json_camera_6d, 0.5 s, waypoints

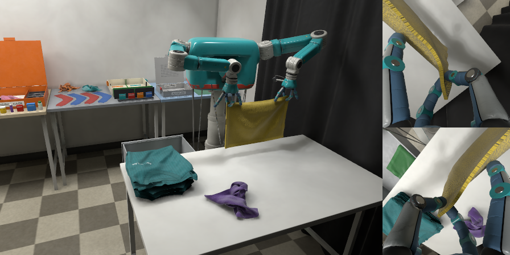R 206 -124 1548, -5 90 44, 36 43 -83, 1, tips 0 -8 120, 75 0 122, 0 6 119, -83 0 119. L 565 -169 1678, -6 89 45, -35 -44 83, 0, tips 0 6 120, 76 0 122, 0 -6 120, -83 0 119. Base. Camera 1615, 3 -92 -39
{"right": {"position": [0.206, -0.124, 1.548], "rotation": [0.932, -0.116, 0.345, 0.360, 0.431, -0.828], "gripper": 0.001, "thumb": [0.000, -0.008, 0.120], "index": [0.075, 0.000, 0.122], "middle": [0.000, 0.006, 0.119], "ring": [-0.083, 0.000, 0.119]}, "left": {"position": [0.565, -0.169, 1.678], "rotation": [-0.935, 0.107, -0.339, -0.350, -0.440, 0.827], "gripper": 0.000, "thumb": [0.000, 0.006, 0.120], "index": [0.076, 0.000, 0.122], "middle": [0.000, -0.006, 0.120], "ring": [-0.083, 0.000, 0.119]}, "base": [0.000, 0.000, 0.000]}

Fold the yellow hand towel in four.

{"right": {"position": [0.206, -0.103, 1.557], "rotation": [0.932, -0.117, 0.344, 0.360, 0.424, -0.831], "gripper": 0.000, "thumb": [0.000, 0.008, 0.108], "index": [0.075, 0.000, 0.122], "middle": [0.000, -0.019, 0.100], "ring": [-0.085, 0.000, 0.117]}, "left": {"position": [0.564, -0.148, 1.687], "rotation": [-0.935, 0.108, -0.338, -0.350, -0.432, 0.831], "gripper": 0.000, "thumb": [0.000, -0.009, 0.108], "index": [0.076, 0.000, 0.122], "middle": [0.000, 0.019, 0.100], "ring": [-0.085, 0.000, 0.117]}, "base": [0.000, 0.000, 0.000]}
